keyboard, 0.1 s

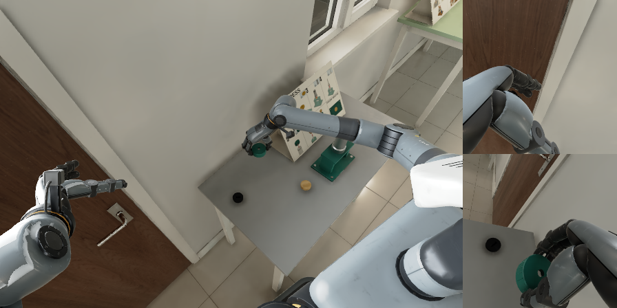R 15 877 627, 0 100 1, -99 0 -17, 51, tips 17 7 124, 26 75 124, 6 74 125, -14 42 56. L -308 421 259, 29 66 69, 94 -5 -35, 96, tips 17 13 122, 29 -106 123, 6 -107 125, -18 -107 121. Camera 1102, -8 82 57, 99 10 0

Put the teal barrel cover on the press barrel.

R> d21 r6 w5 q4 x15
